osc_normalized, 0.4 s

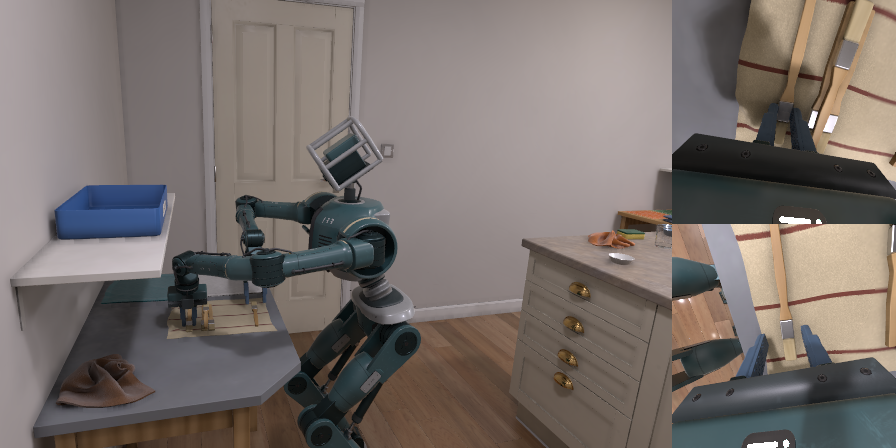R 330 -59 791, 1 22 -97, 100 -1 0, 47. L 549 21 776, -1 -20 -98, -100 4 0, 19. Base. Camera 565 1397 1426, -32 -92 -24, -95 32 4

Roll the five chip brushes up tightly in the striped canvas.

[0.043, 0.000, 0.001, 0.000, 0.000, 0.000, 0.15, 0.000, 0.000, 0.000, 0.000, 0.000, 0.000, 0.73, 0.000, 0.000, 0.000]
